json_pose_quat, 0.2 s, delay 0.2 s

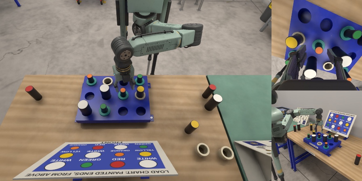R 658 -113 152, 1 0 -100, 35 -94 0, 66. Base. Camera 1078 -81 770, -54 3 -84, 2 100 3
{"arm": {"position": [0.658, -0.113, 0.152], "rotation": [0.000, 0.984, 0.177, 0.003], "gripper": 0.066}, "base": [0.000, 0.000, 0.000]}

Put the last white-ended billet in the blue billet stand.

{"arm": {"position": [0.665, -0.022, 0.170], "rotation": [0.001, 0.988, 0.153, 0.004]}}
